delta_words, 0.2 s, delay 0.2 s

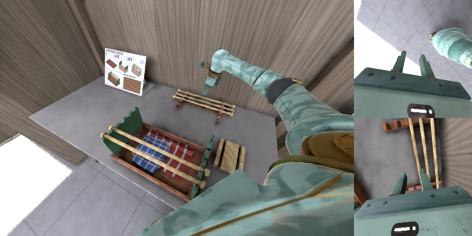R 179 427 612, -12 97 22, 43 -14 89, 34. L -579 356 -66, 0 100 -1, 100 0 5, 36. Base. Head -28 48. Camera 610, 0 74 67, 100 0 0

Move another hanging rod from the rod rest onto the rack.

R right 12 down 93 away 18 tipaway 8 tipright 4 L right 0 B500500500
